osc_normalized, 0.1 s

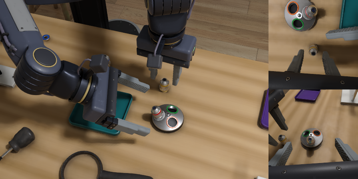R 741 -17 857, 26 78 -57, 95 -33 0, 96. L 670 60 847, 0 0 -100, -65 -76 0, 41. Camera 1092 -118 1418, -58 14 -80, 31 95 -5

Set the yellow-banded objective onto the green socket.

[0.000, 0.000, 0.000, 0.000, 0.000, 0.000, -0.75, 0.005, -0.004, -0.018, 0.000, 0.000, 0.000, 0.25]
